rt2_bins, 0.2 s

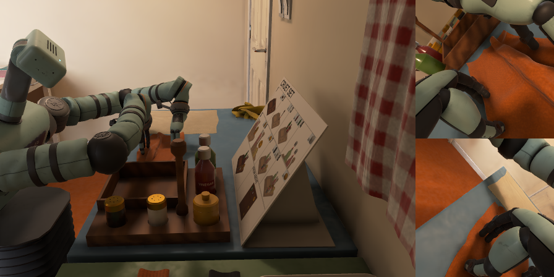R 476 193 14, 0 1 -100, 0 100 1, 39, tips 13 13 104, 18 65 106, 3 65 105. L 586 192 14, 0 -1 -100, 1 100 -1, 40, tips 13 -13 104, 18 -65 105, 4 -65 105. Base. Camera 693 -913 482, 0 93 -37, 100 -1 -2

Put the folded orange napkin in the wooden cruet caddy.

0 128 128 126 128 128 128 130 128 128 128 128 128 128 128 128 128 128 128 126 128 128 128 127 128 128 128 128 128 128 128 128 128 128 128 128
